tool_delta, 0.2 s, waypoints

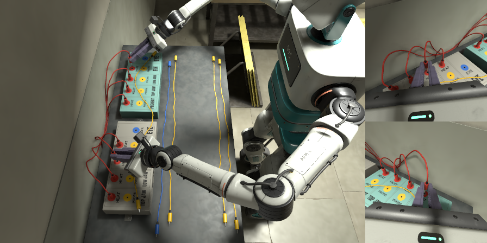R -221 853 905, -77 56 -30, -36 0 93, 13. L -227 851 422, -75 57 32, 39 -1 92, 12. Base. Camera 971, 1 83 55, 100 -1 0

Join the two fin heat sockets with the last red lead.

R494500504500500499487 L493500504501500501488 B500500500
